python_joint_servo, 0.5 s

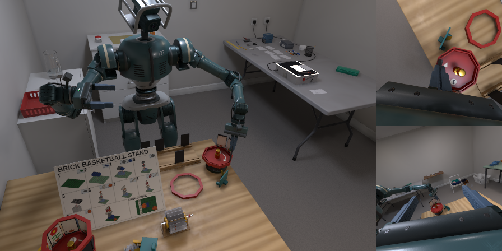R joints 58 38 -6 75 -63 88 -44, 542 -254 1313, 21 97 -7, 97 -22 -5, 110. L joints 48 53 -54 86 -108 69 -17, 537 310 913, 25 -22 -94, -65 -76 0, 2. Torso joints 474. Base. Camera 1436 -318 1789, -76 32 -57, 36 93 3
right.servo_j([1.013, 0.671, -0.105, 1.312, -1.094, 1.538, -0.775])
right.gripper.move(0.110)
left.servo_j([0.841, 0.931, -0.951, 1.499, -1.879, 1.211, -0.292])
left.gripper.move(0.002)
torso.move(0.474)
base.move(0.000, 0.000, 0.000)

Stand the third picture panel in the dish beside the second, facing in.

left.servo_j([0.842, 0.930, -0.951, 1.496, -1.878, 1.211, -0.294])
left.gripper.move(0.022)
